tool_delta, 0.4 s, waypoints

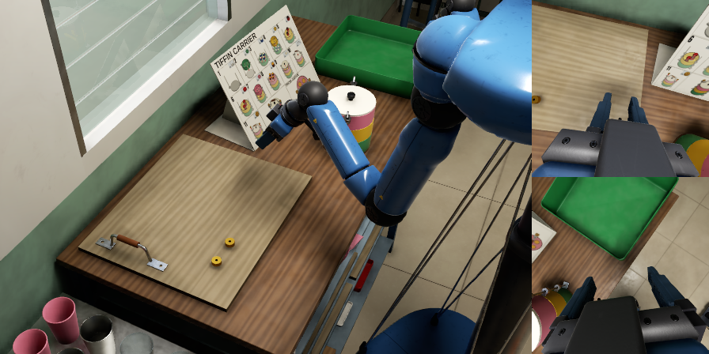R 513 1046 1710, -13 91 40, 95 0 31, 94. L 1 1093 1327, -52 81 26, 45 0 89, 33. Base. Camera 2122, 0 68 73, 100 0 0

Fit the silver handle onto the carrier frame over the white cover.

R500500500 L540369551501497499500 B500500500
